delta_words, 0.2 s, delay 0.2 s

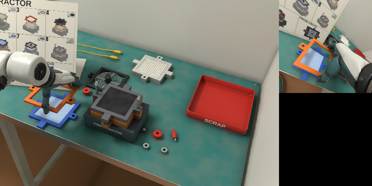R -217 656 661, 0 100 0, 39 0 92, 96, tips 14 -16 120, 21 114 119, 4 114 119, -13 114 118, -28 109 99. Base. Camera 733, 4 69 73, 100 -6 0

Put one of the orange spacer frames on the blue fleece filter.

R down 25 tipaway 0t499522504i500487504m500495501r500495502l500500499 B500500500
